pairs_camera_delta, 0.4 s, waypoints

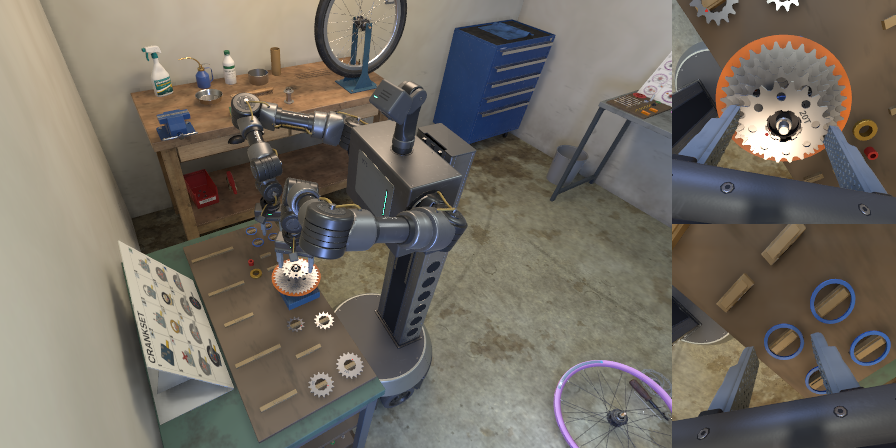R -232 29 1437, -4 73 68, -100 -3 -3, 53. L -125 130 1205, -4 73 68, -98 -15 10, 83. Base. Camera 1905, 4 -73 -68

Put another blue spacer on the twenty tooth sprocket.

R: position x=-1 y=+10 z=+9 rotation rx=+0.1 ry=-0.1 rz=+0.1 | L: position x=+0 y=+3 z=+0 grip=-13 | base forward=+0 left=+0 turn_left=+0.1
